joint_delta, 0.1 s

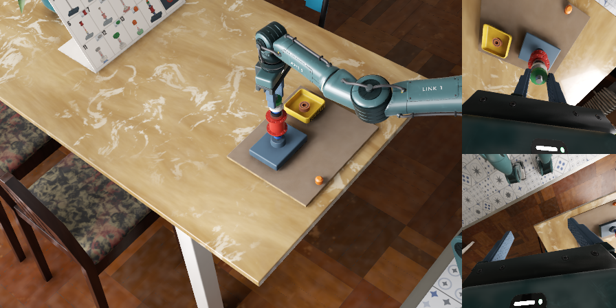R joints 95 7 -77 113 100 -100 108, 286 40 364, 0 0 -100, 0 100 0, 110. L joints 73 47 -64 46 72 -91 20, 567 477 214, 0 0 -100, -40 92 0, 33. Torso joints 466. Camera -449 1240 1573, 54 -32 -78, -60 -79 -9

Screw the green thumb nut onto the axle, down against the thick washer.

L515505462500527511233468
